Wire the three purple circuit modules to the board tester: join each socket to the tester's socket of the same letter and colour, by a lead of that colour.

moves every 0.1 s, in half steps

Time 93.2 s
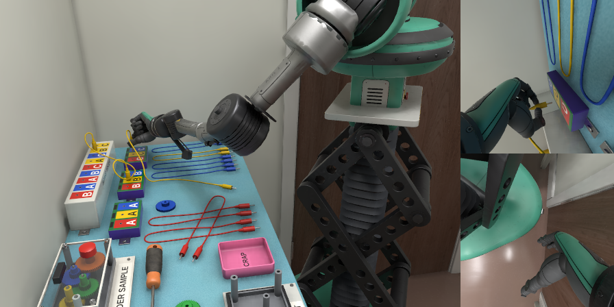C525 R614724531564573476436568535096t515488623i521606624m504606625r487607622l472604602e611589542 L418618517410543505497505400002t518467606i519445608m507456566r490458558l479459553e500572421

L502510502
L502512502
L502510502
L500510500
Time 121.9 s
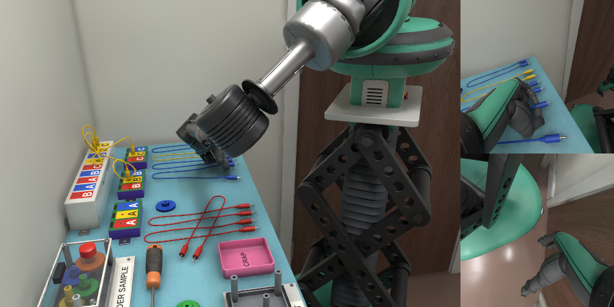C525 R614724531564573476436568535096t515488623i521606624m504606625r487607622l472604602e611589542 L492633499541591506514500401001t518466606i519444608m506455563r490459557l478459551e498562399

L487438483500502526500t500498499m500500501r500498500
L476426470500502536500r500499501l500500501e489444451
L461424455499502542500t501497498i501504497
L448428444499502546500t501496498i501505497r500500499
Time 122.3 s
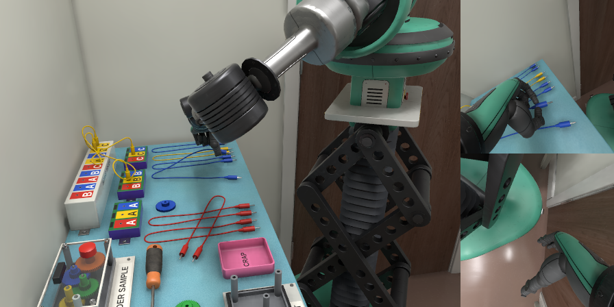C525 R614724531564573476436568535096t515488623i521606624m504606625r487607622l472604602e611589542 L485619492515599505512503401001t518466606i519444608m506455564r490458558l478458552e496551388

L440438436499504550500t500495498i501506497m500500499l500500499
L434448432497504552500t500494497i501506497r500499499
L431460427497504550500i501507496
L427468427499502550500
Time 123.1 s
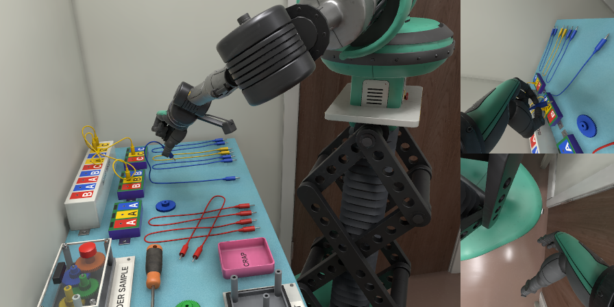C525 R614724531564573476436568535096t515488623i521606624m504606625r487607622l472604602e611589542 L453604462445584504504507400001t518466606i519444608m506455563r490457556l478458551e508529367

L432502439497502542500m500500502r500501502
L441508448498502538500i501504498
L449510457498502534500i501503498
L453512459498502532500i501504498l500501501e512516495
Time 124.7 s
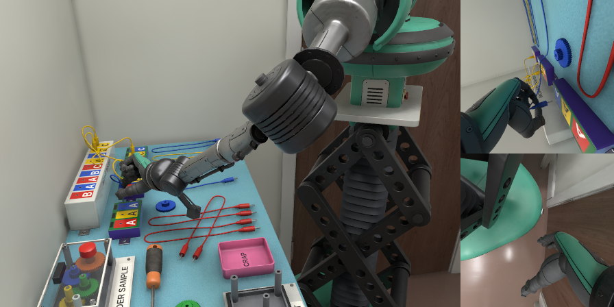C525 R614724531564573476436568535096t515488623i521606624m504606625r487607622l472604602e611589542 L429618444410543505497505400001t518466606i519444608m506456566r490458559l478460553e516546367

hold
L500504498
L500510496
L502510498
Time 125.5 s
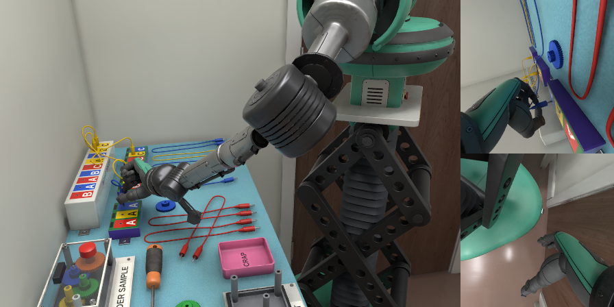C525 R614724531564573476436568535096t515488623i521606624m504606625r487607622l472604602e611589542 L429621443410543505497505400001t518466606i519444608m506456566r490458559l478460553e516548368

L500502500
hold
hold
hold
L500506500t500495498i501506497
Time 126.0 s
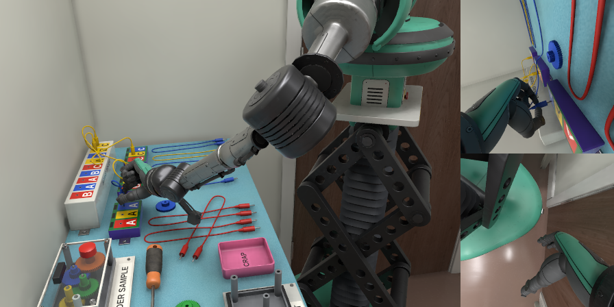C525 R614724531564573476436568535096t515488623i521606624m504606625r487607622l472604602e611589542 L429621443410543505497505400001t518466606i519444608m506456566r490458559l478460553e516548368

L500514500t500491495i502509494
L502518500t501489495i502511494m500500499r499499499l500499499
L502522498t502487494i503512493m500500498r499499498
L502526496t503485492i503515491l500499499
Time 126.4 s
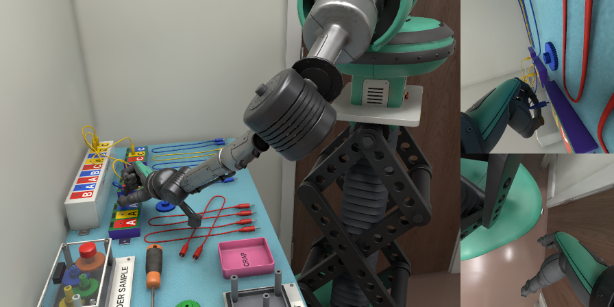C525 R614724531564573476436568535096t515488623i521606624m504606625r487607622l472604602e611589542 L429623443410542505497505400000t517465606i519444608m506456565r490457558l478459552e516550369

L502526496t503483491i504517489r500500498
L502530496498500498500t504482489i504519487m500499499l501500499
L504534496t505480488i505521485
L504532496t505479487i505521484
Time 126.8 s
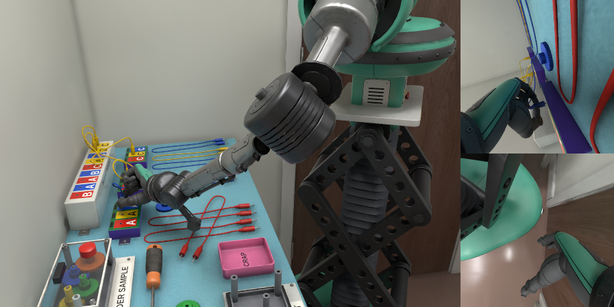C525 R614724531564573476436568535096t515488623i521606624m504606625r487607622l472604602e611589542 L429626443409542505497505400000t515464605i519444608m506455563r490457556l478458551e516551370

hold
Lt506479487
hold
L504520496
L504514498
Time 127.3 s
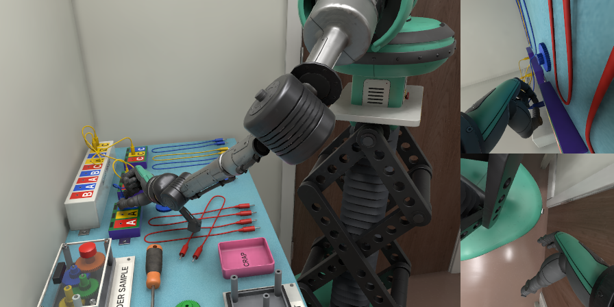C525 R614724531564573476436568535096t515488623i521606624m504606625r487607622l472604602e611589542 L429626443409542505497506400000t514464605i519444608m506455563r490457556l478458551e516552370

L504508498
L504500498
L504496500
hold
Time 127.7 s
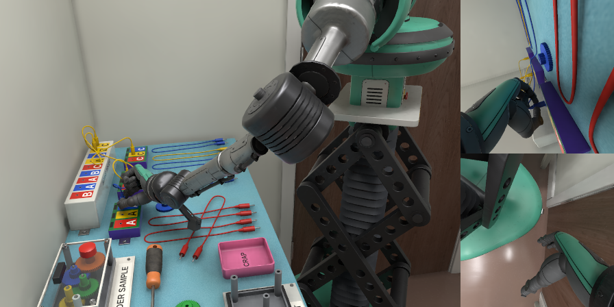C525 R614724531564573476436568535096t515488623i521606624m504606625r487607622l472604602e611589542 L429625443410543505497505400000t516464606i519444608m506455563r490457556l478458551e516551370

L504498500
hold
hold
L502498500
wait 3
Lt502486492i503514491
L506496498t500498499i500503499
L518490499t500501500i500499500
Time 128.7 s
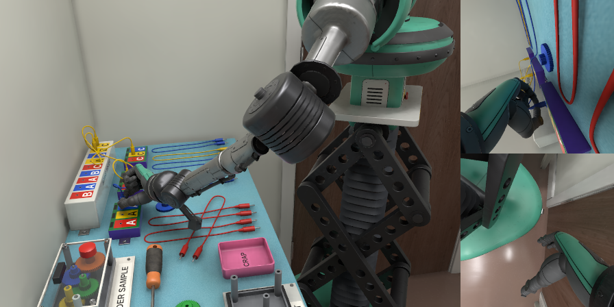C525 R614724531564573476436568535096t515488623i521606624m504606625r487607622l472604602e611589542 L429625443410543505497505400000t516464606i518444609m506455563r490457556l478458551e517550370

L530478498500498496500t500502500
L540458503503496484500t500502500i500499499
L546444509506496472500t501506501i499493499m500501504r500502502l500502502
L551438519506494462500t501504501m500500506r500502506l500502505
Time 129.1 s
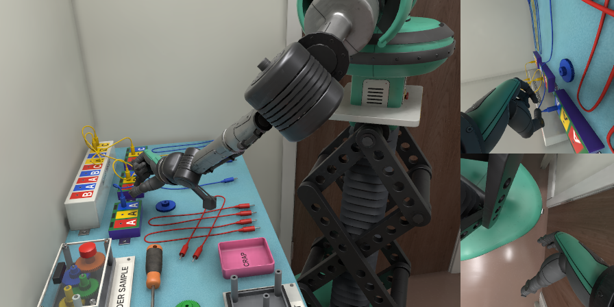C525 R614724530564573476436568535096t515488623i521606624m504606625r487607622l472604602e611589542 L439616444416555504500508400007t516469606i518439608m506455565r490459557l478460552e517540365

L554438528507492456500t501502500m500500506r500500505l500501504
L556446532507492456500t501500500m500500505r500500503
L558456534507492456500m500501504r500500502l501500502
L560466538507492456500m500501504r500500502
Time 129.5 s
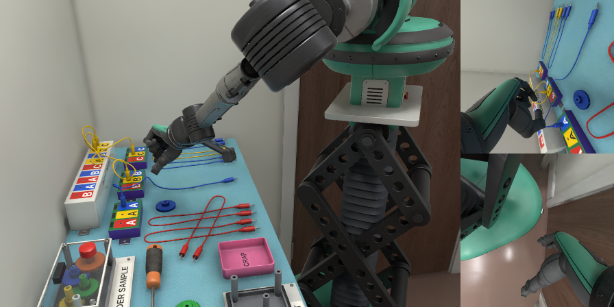C525 R614724531564573476436568535096t515488623i521606624m504606625r487607622l472604602e611589542 L452606451437577503509511401009t517470606i518436607m506456572r490459562l478460556e513524363

L564474540507492456500r500500502
L563482542507492454500r500500502l500500502
L569492549507492452500r500500502
L577502553507492448500l500500502
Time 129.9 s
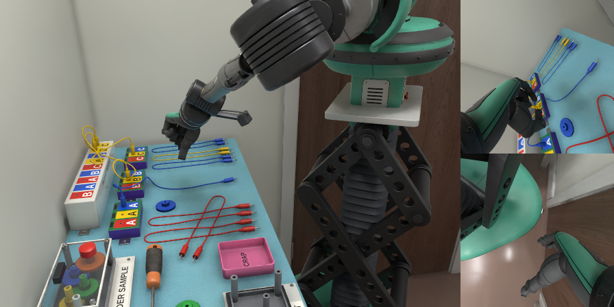C525 R614724531564573476436568535096t515488623i521606624m504606625r487607622l472604602e611589542 L467604461465594504519511402009t517470607i518436607m506456574r490459565l478461558e513524363

L579514555508492444500r500501501
L579526555508492444500r500501501
L573542553510490445500
L565554548510490445500
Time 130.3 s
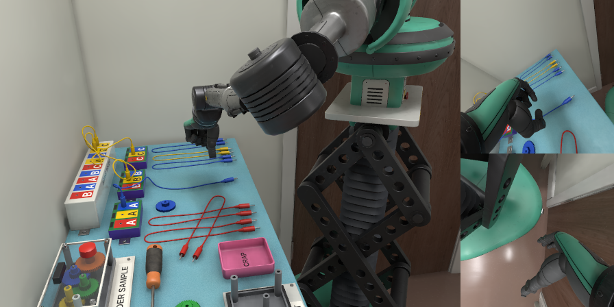C525 R614724531564573476436568535096t515488623i521606624m504606625r487607622l472604602e611589542 L484611472504599509529508405009t517470607i518436607m506456574r490460566l478461559e512539367

L552566539508490446500
L540572531507492452500
L525570520507494460500
L513560509504494468500
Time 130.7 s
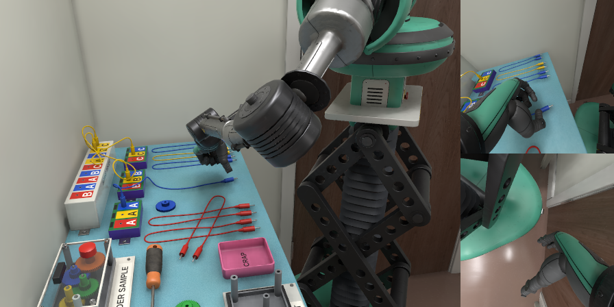C525 R614724531564573476436568535096t515488623i521606624m504606625r487607622l472604602e611589542 L492624478533593514535502406009t517470607i518436607m506456574r490460566l478461559e513554374

L504546504503496480500
L502534502503498488500
L500520500
hold
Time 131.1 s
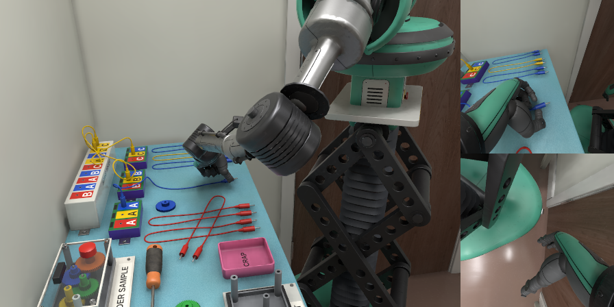C525 R614724531564573476436568535096t515488623i521606624m504606625r487607622l472604602e611589542 L493632479542589517537500407009t517470607i518436607m506456574r490460566l478461559e514559377

hold
hold
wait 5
L498506504
L495514508
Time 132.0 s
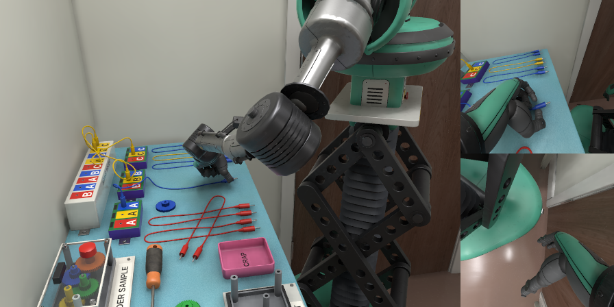C525 R614724531564573476436568535096t515488623i521606624m504606625r487607622l472604602e611589542 L493632479542589517537500407009t517470607i518436607m506456574r490460566l478461559e514560378

L495522508
L498524506
L498520504
L500512502
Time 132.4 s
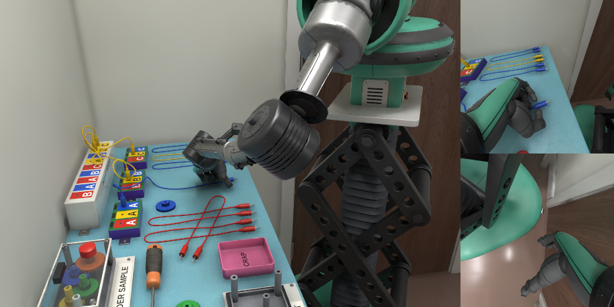C525 R614724531564573476436568535096t515488623i521606624m504606625r487607622l472604602e611589542 L492637480542589517537500407009t517470607i518436607m506456574r490460566l478461559e515563380

L500506500
L500502500
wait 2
Lt500495500i501505500
hold
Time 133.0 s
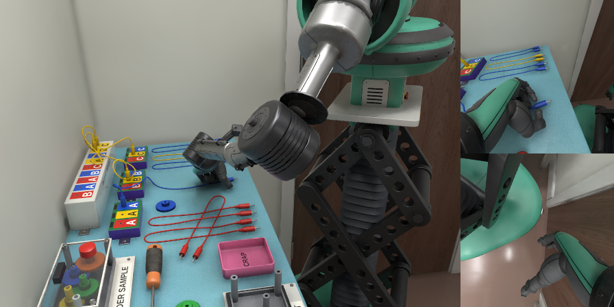C525 R614724531564573476436568535096t515488623i521606624m504606625r487607622l472604602e611589542 L492637480542589517537500407007t518469606i518437608m506456574r490460566l478461559e515563380

Li501505500
Li500505500
Lt500503500i500502500
Lt500501499i500501499
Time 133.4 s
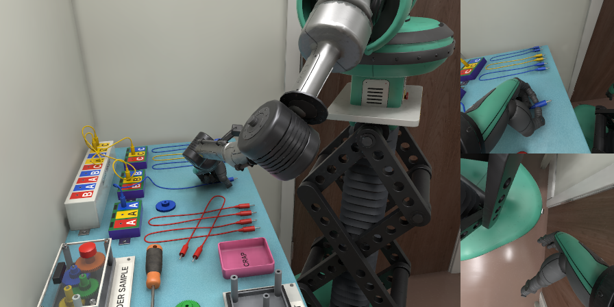C525 R614724531564573476436568535096t515488623i521606624m504606625r487607622l472604602e611589542 L492637481542589517537500407002t518466606i518442608m506456574r490460566l478461559e515563381

Lt500497498i501503498m500500497r500500497l501500498
Lt500497498
Lt500499500m500500497r500500497l501500497
Lt500498500m500500497r500500497
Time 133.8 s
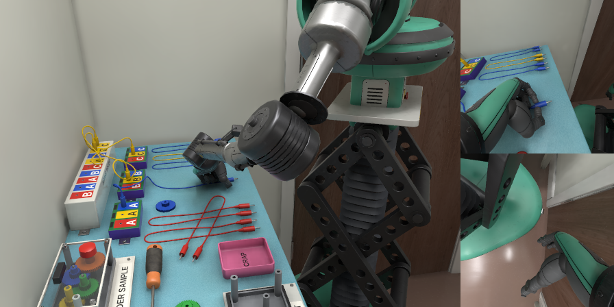C525 R614724530564573476436568535096t515488623i521606624m504606625r487607622l472604602e611589542 L492637480542589517537500407001t518466605i519443607m506456571r490460563l479461557e515563381

Lm500500497l500500498
Li500503499m500500497r500499497l500500498
Lm500500497l500499498
Lt500497499i500504499
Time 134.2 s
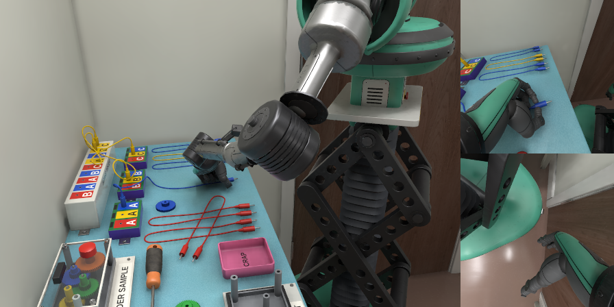C525 R614724531564573476436568535096t515488623i521606624m504606625r487607622l472604602e611589542 L492637480542589517537500407001t518466606i519443607m506456566r490459559l479460554e515563381

Lm500499498r500499498l500499498
Lt500496499
Lm500499498
Lm500500499r500499499
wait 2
L500490500
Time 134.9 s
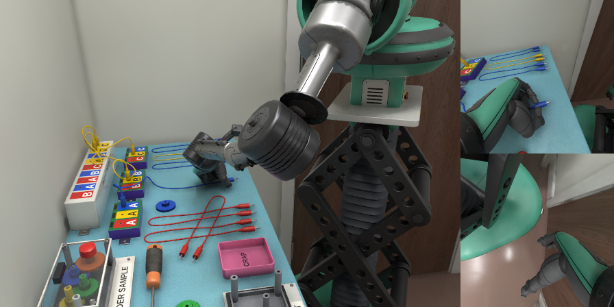C525 R614724531564573476436568535096t515488623i521606624m504606625r487607622l472604602e611589542 L492637480542589517537500407001t518465606i519443608m506455564r490458557l478459552e515563381

L500476498498500504500
L496456498497500512500
L490438497497502520500
L477418490494504530500t501496498i501505498m500500499l500499499
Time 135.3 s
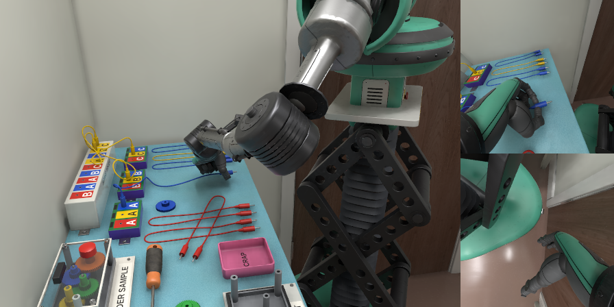C525 R614724530564573476436568535096t515488623i521606624m504606625r487607622l472604602e611589542 L491629480535593515537501407001t518465606i518443608m506455564r490458557l478459552e513558377

L463406484491506540500r499499499
L444406474491508546500t501495497i501505497
L426410467491508548500t501493497i501506497
L410422462491506549500i501507496
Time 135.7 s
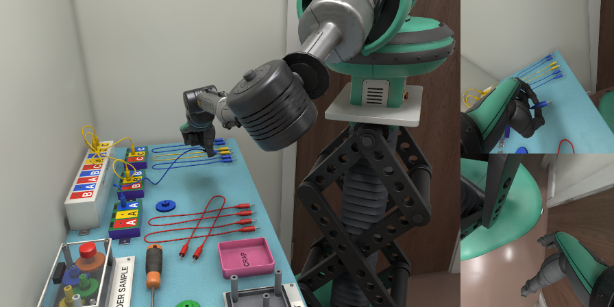C525 R614724531564573476436568535096t515488623i521606624m504606625r487607622l472604602e611589542 L479610474504600508531506405001t518465606i519444608m506455563r490457556l478458551e511545370

L402434460491506549500t501496498i501504498r500500499
L397446457489508549500t501495498i501505498
L393456455489508551500t500496498i500503498
L391468455491506551500i501504498
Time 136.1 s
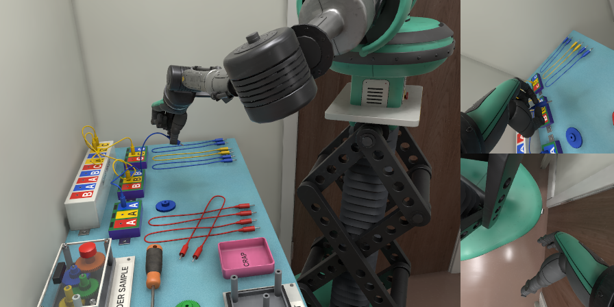C525 R614724531564573476436568535096t515488623i521606624m504606625r487607622l472604602e611589542 L456598465469595501523509403001t518465606i519444608m506455563r490457556l478458551e510534367

L389476453491506551500
L387484452491506551500
L385492452491506551500t501495498i501505497
L383504454491506551500t501494497i501506496
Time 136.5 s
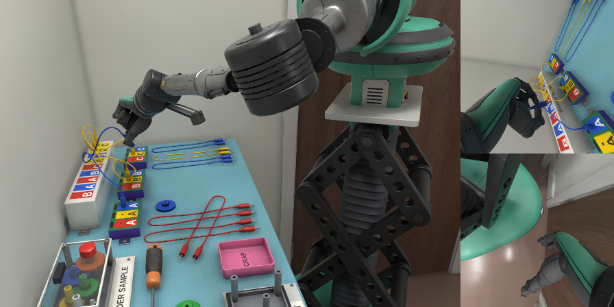C525 R614724530564573476436568535096t515488623i521606624m504606625r487607622l472604602e611589542 L431593455436577497515509402001t518465606i519444608m506455563r490457556l478458551e510533367

L385516456489506549500t501493497i501507496
L398532461491506546500t501492496i501508496
L418544471491506540500t501491496
L447552481494504532500i501508495
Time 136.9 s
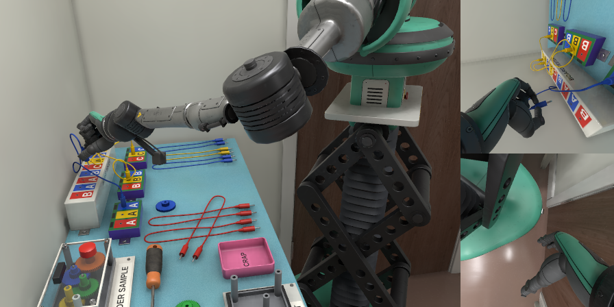C525 R614724530564573476436568535096t515488623i521606624m504606625r487607622l472604602e611589542 L408597447415552497508506400000t518465606i519444608m506455563r490457556l478458551e510545371

L473552490497502522500t501490495i502509495
L492542497497500512500i502509495
L498526500500500506500t501492496i501508496
L502514500500500502500t501495498i500505497m500500499
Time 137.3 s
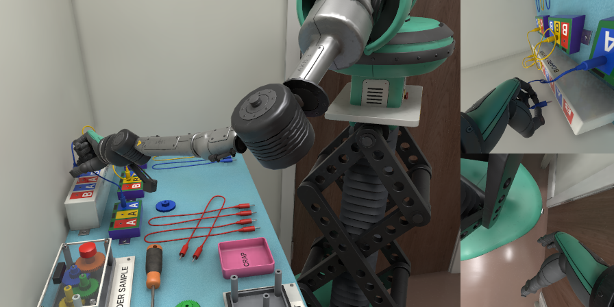C525 R614724531564573476436568535096t515488623i521606624m504606625r487607622l472604602e611589542 L404605446410543496506504400000t518465606i520444608m506455563r490457556l478458551e512556376

Lt500496498i500504498
Lm500499500
L500500502m500500501
Lr500500501
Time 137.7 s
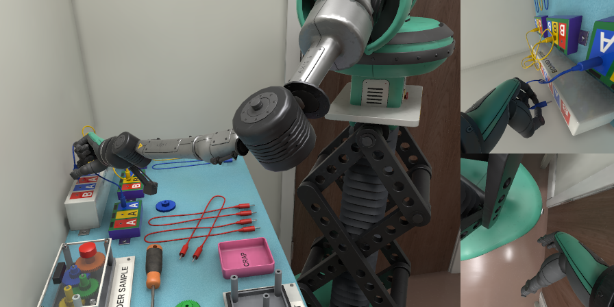C525 R614724531564573476436568535096t515488623i521606624m504606625r487607622l472604602e611589542 L404606446409542497506504400001t518465606i519444608m506455563r490457556l478458551e513557377

hold
hold
L502504500
L504510500
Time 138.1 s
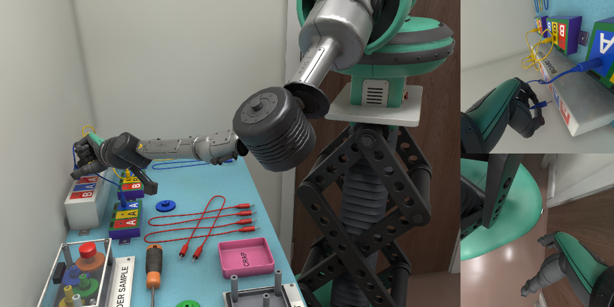C525 R614724531564573476436568535096t515488623i521606624m504606625r487607622l472604602e611589542 L405606446410542497506504400001t518465606i519444608m506455563r490457557l478458551e513557377

L502510500
L500508500
L500508500
L502510500
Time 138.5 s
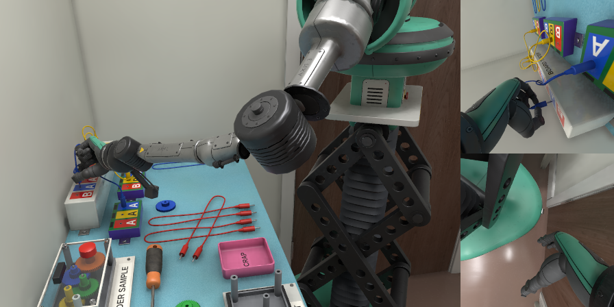C525 R614724530564573476436568535096t515488623i521606624m504606625r487607622l472604602e611589542 L405609446410542497506504400001t518465606i519444608m506455563r490457557l478458551e513559377

L502508500
hold
hold
hold
hold
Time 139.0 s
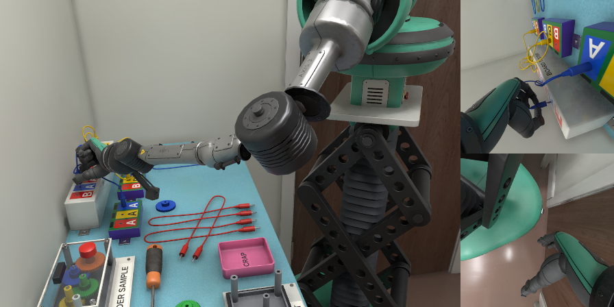C525 R614724531564573476436568535096t515488623i521606624m504606625r487607622l472604602e611589542 L405609446410542497506504400001t518465606i519444608m506455563r490457557l478458551e514559378

L498506500t501493497i501507496m500500501l501501501
L498514498t502489495i502511494
L500520498t502487494i502512493
L500522498t503485492i503514491m500500499r500500499l500499499
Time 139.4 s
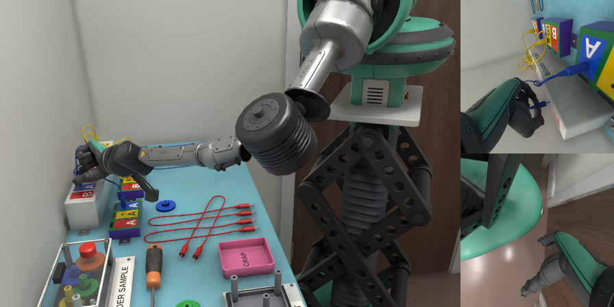C525 R614724531564573476436568535096t515488623i521606624m504606625r487607622l472604602e611589542 L405610446409542497506505400000t517465606i519444608m506455564r490457557l478459552e514560379

L498524498t503483490i502517488
L500528494t505481489i501519486
L502530496t506479487i504521485
L500530496t506477485i505522483
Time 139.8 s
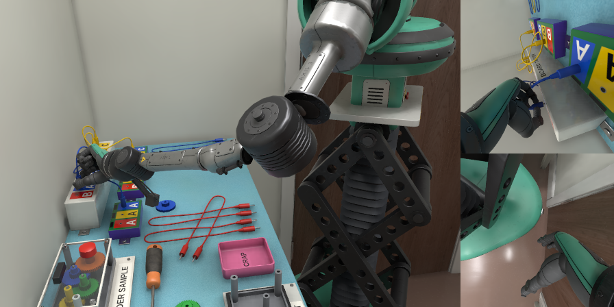C525 R614724531564573476436568535096t515488623i521606624m504606625r487607622l472604602e611589542 L405613446409542497506505400000t516464606i519444608m506455563r490457556l478458551e514562380

L500526496
Lt504477485
Lt505477485
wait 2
L500512498
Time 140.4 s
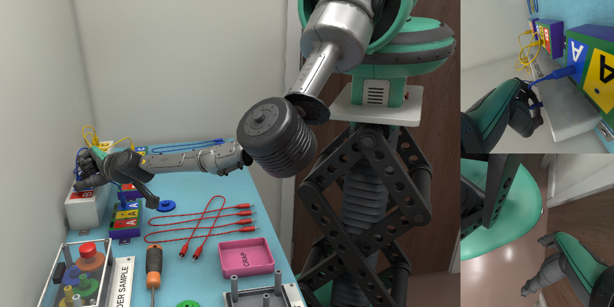C525 R614724531564573476436568535096t515488623i521606624m504606625r487607622l472604602e611589542 L405614445409542497506505400000t516464606i518443608m506455563r490457556l478458551e514562380

L500506500
L500500500
L500496500
hold
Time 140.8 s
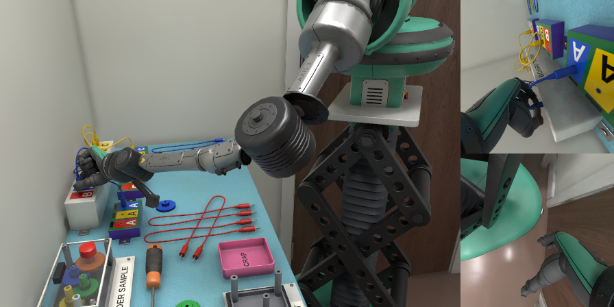C525 R614724531564573476436568535096t515488623i521606624m504606625r487607622l472604602e611589542 L405614445410543496506504400000t516464606i518443608m506455563r490457556l478458551e514562380

Lt504478485i505522484r500499499
Lt503482489i504518488m500499499l500500499
Lt503486492i503515491m500499498r500499498
Lt502489494i502512493
L500498500t501496502i500505501m500501502r500501502l500501501
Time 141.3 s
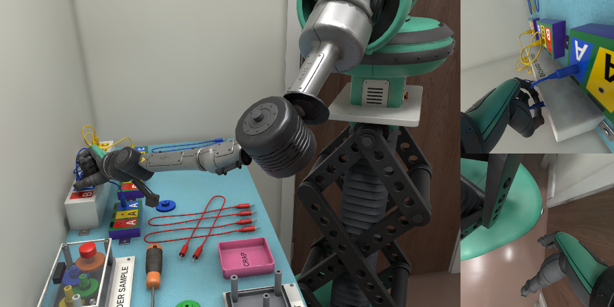C525 R614724531564573476436568535096t515488623i521606624m504606625r487607622l472604602e611589542 L405613446409542497506505400001t518464607i523443610m506454561r490456555l478458550e514562380

L504500500t499513513i495486512m500501506r500503505l501501503
L516494501t497525516i494471514m500501509r500503510l501502506
L526482504500500496500t498530512i496469510m500500506
L543464511499498486500m500500506
